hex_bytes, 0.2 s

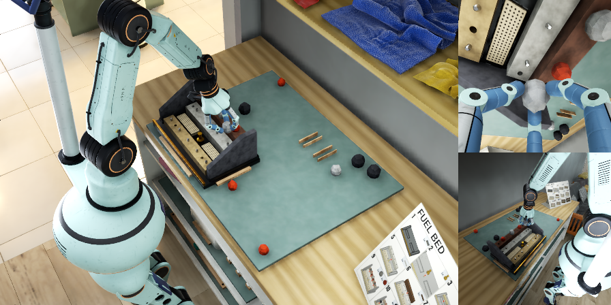R -68 1278 1353, 28 96 1, 83 -24 51, 29, tips 0 -22 146, 20 12 146, -19 11 146. Base. Camera 1436, -3 72 69, 100 5 0

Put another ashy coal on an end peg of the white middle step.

81D7939667F98027DCE63800800800800800800800800800800800800
